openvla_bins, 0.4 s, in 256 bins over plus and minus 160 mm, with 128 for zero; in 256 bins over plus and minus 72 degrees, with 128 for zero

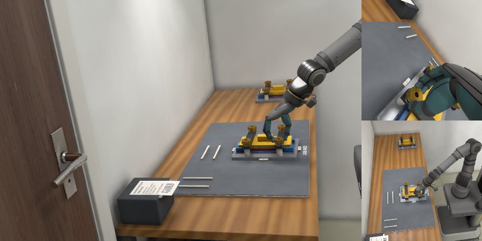R 298 52 1307, 14 94 32, -97 8 21, 22, tips 12 21 104, 20 56 105, 5 56 105. Base. Camera 1338, -14 -94 -31

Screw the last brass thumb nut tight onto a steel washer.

128 130 127 141 219 161 23 128 128 128 128 128 128 128 128 128 128 128 128
